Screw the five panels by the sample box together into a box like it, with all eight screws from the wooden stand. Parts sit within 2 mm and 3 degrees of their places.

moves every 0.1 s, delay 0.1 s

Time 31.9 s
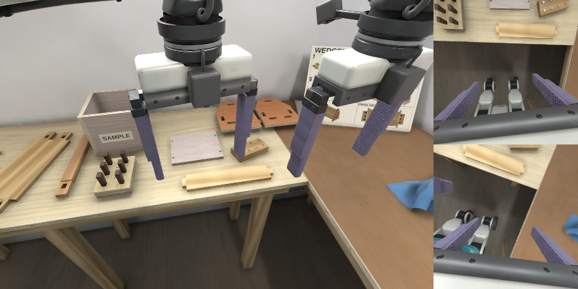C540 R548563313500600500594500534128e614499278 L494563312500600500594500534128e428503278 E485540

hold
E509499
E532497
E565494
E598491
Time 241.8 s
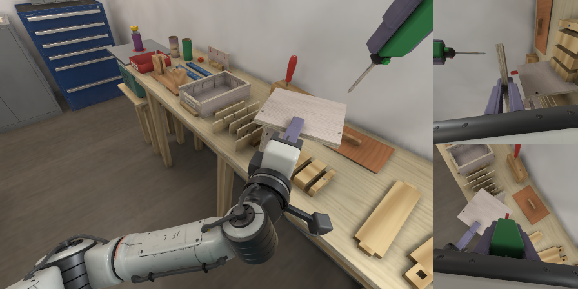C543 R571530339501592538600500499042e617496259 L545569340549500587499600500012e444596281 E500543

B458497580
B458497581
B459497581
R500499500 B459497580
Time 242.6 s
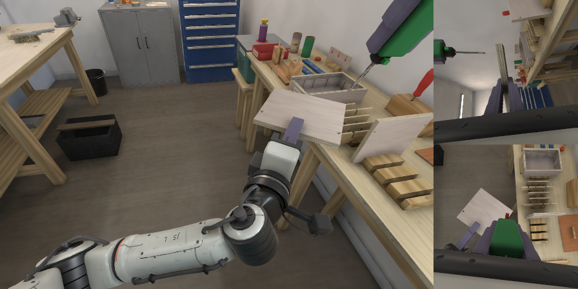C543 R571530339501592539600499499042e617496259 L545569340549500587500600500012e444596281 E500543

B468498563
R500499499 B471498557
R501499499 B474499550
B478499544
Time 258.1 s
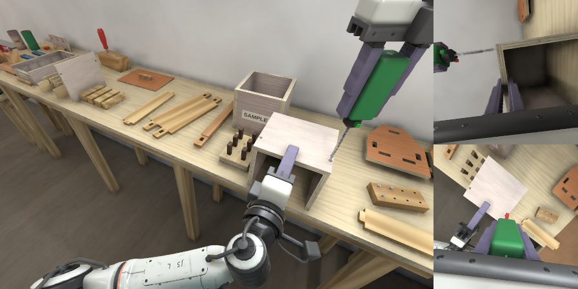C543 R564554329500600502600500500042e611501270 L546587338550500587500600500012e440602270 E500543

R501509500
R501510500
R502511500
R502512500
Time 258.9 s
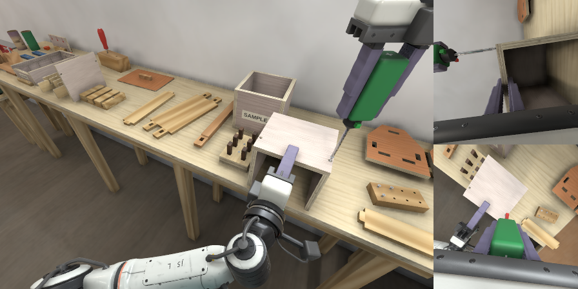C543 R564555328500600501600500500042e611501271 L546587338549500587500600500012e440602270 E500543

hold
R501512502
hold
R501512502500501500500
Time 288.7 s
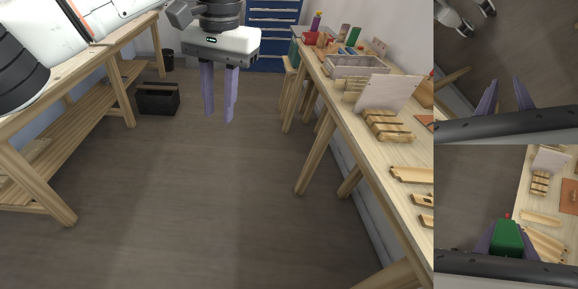C543 R609541323501592539600500499042e634520238 L502567344500600500414500551036e444520301 E500543

R501498498 L501499499 B501500506
B505500501
B514500500
B525500500
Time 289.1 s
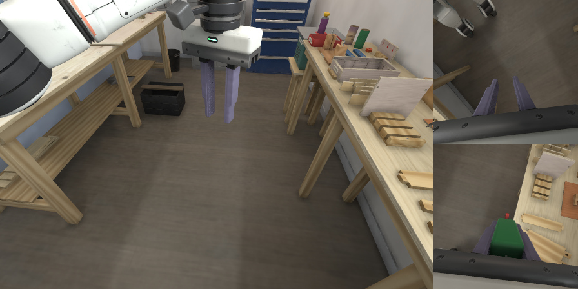C542 R609540323501592539600500499042e634520240 L503566344500600500414500551036e444520301 E500543

B536500500
B545500500
L500501501 B553500500
B559500500
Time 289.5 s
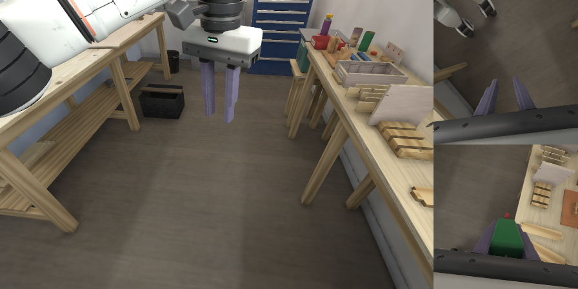C543 R609541323501592539600500499042e634520237 L503566344500600500414500551036e444520299 E500543

B563500500
B565500500
B565500500
B564500500
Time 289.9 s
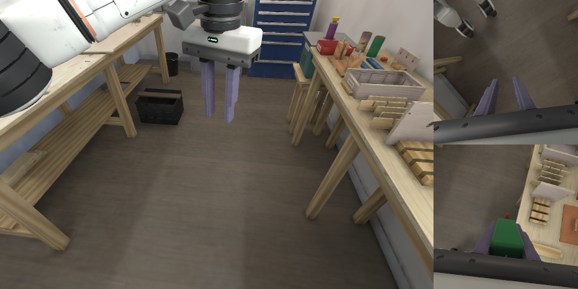C543 R609541323501592539600500499042e634520236 L503567344500600500414500551036e444520298 E500543

B561500500
B557500500
B551500500
B543500500
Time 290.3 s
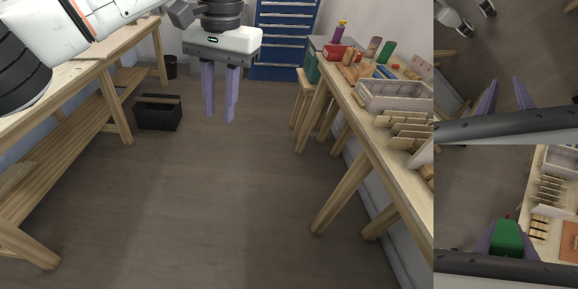C543 R609541323501592539600500499042e634520237 L503567344500600500414500551036e444520298 E500543

B533500500
B523500500
B512500500
B504500499
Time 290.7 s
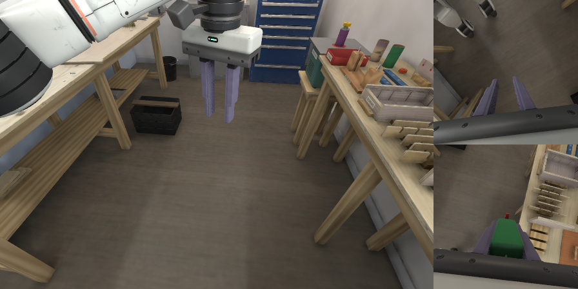C543 R609541323501592539600500499042e634520239 L503567344500600500414500551036e444520300 E500543

B503500493
B508500485
B514500476
R501500501 B519500467
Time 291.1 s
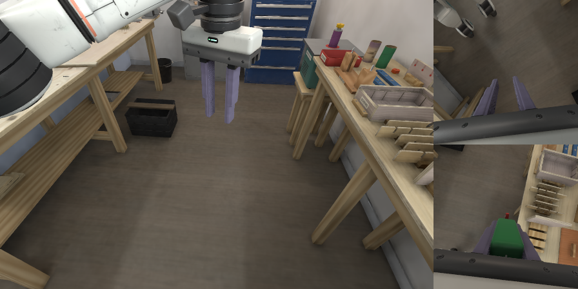C543 R609540323501592539600500499042e634520240 L503566344500600500414500551036e443520300 E500543

B523499459
R501499499 L501500500 B526499452
B530499445
L501500500 B533498439
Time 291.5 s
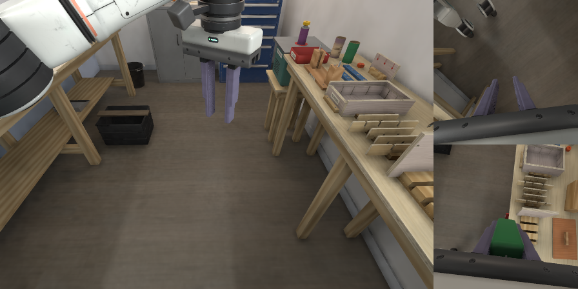C543 R609541323501592539600500499042e634520241 L503567344500600500414500551036e443520299 E500543

B536498434
R501500499 B538497430
B540497426
R500499499500501500500 B542497422
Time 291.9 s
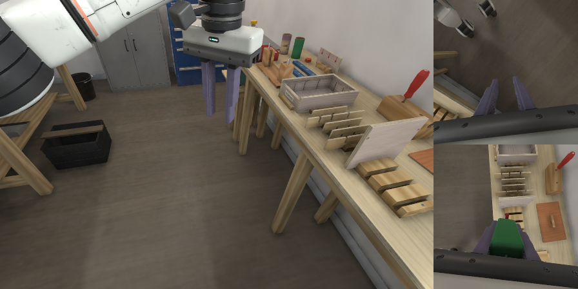C543 R609541323501592539600500499042e634520239 L503567344500600500414500551036e445520301 E500543

L501500500 B543497420
B544497420
B543497420
B543497420
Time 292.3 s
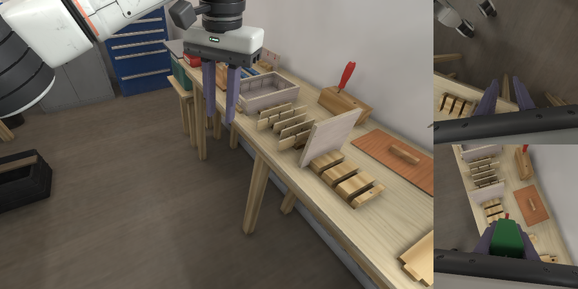C543 R609541323501592539600500498042e633520241 L503567344500600500414500551036e442520297 E500543

B542497422
B541497425
B538497429
B536497433
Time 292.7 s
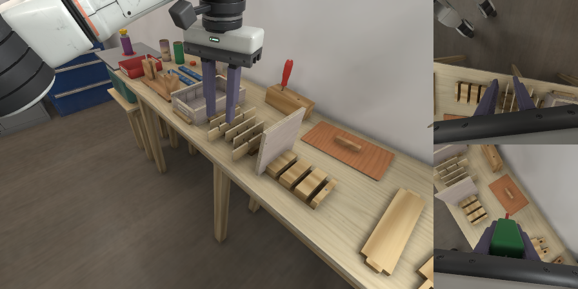C543 R609541323501592539600500498042e634520241 L503567344500600500414500551036e443520297 E500543

B533498439
B530499445
R499499500 L499500500 B526499451
B522499458
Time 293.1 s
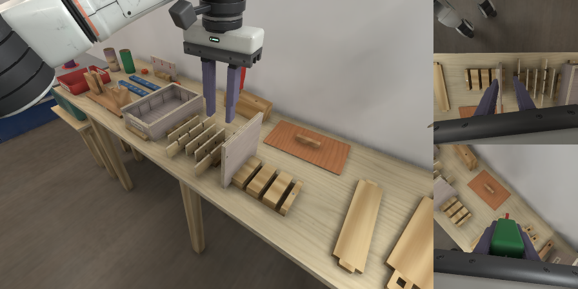C543 R609541323501592539600500498042e634520240 L503567344500600500414500551036e443520299 E500543

L499500499 B518499466
B514500474
R499498500 B510500483
R498498500500499500500 L498499499 B505500492
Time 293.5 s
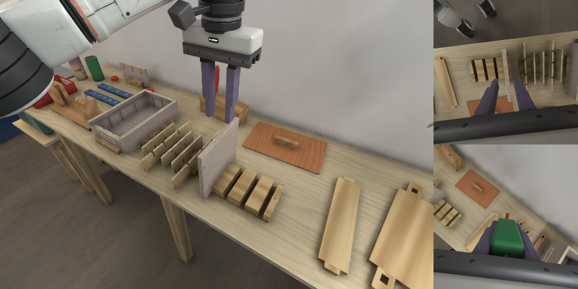C543 R609541323501592539600500498042e634520240 L503567344500600500414500551036e444520300 E500543

hold
hold
hold
hold
